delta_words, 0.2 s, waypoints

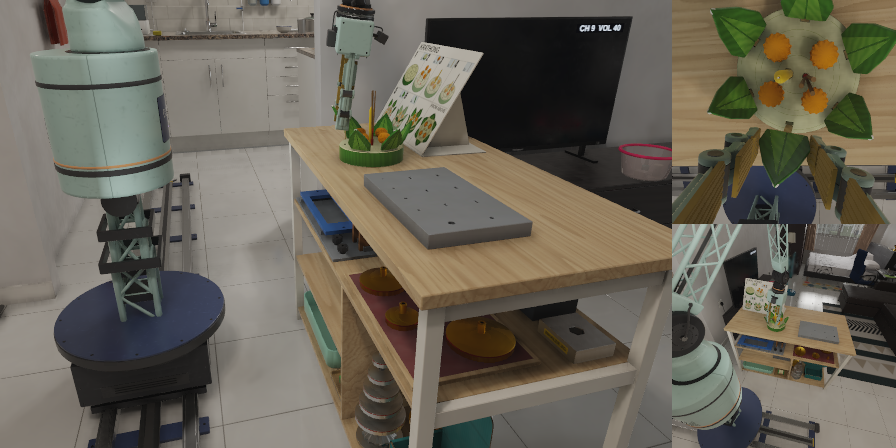R 15 265 1306, -13 99 8, 7 9 -99, 59. Camera 1119, 0 40 92, 100 0 0

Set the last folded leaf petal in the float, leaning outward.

R right 1 down 5 tipaway 1 tipleft 1 close 9
